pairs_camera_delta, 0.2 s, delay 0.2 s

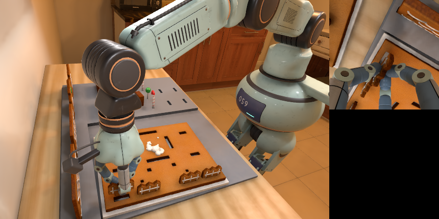R -91 156 430, -6 87 49, -35 -47 81, 5, tips 0 -13 146, 7 6 144, -7 6 144. Base. Camera 447, 10 -83 -55

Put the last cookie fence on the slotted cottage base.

position x=-1 y=+2 z=+0 rotation rx=-0.3 ry=-0.1 rz=+0.4 grip=-5 thumb thumb_x=+0 thumb_y=+9 thumb_z=-4 index index_x=-6 index_y=-5 index_z=-4 middle middle_x=+6 middle_y=-6 middle_z=-4
